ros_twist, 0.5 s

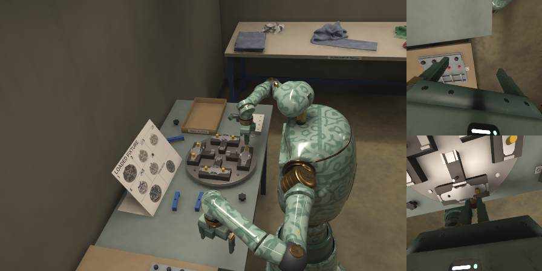R 337 -239 967, -1 -1 -100, 0 -100 1, 13. L 341 451 1045, 0 0 -100, -94 34 0, 110. Base. Camera 105 1190 2126, 25 -76 -61, -97 -24 -9

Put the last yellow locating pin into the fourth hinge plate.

right_twist: {linear: {x: 0.011, y: 0.143, z: -0.041}, angular: {x: 0.00, y: 0.00, z: 0.00}}
right_gripper: {position: 0.000}
left_twist: {linear: {x: 0.000, y: 0.000, z: 0.000}, angular: {x: 0.00, y: 0.00, z: 0.00}}
left_gripper: {position: 0.110}
cmd_vel: {linear: {x: 0.000, y: 0.000}, angular: {z: 0.000}}
